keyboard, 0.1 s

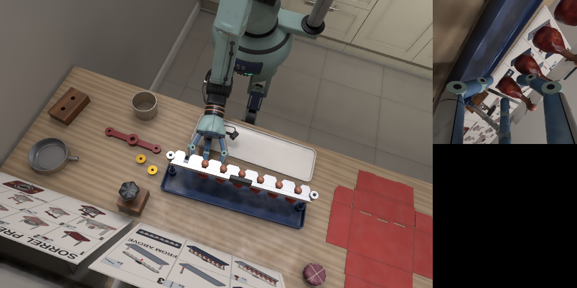R 39 835 350, -14 32 -94, 2 -95 -32, 48, tips 0 -31 146, 28 16 146, -28 16 146. Base. Camera 910, 8 89 45, 100 -9 0

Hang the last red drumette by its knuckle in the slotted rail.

> d1 r1 w10 i2 l1
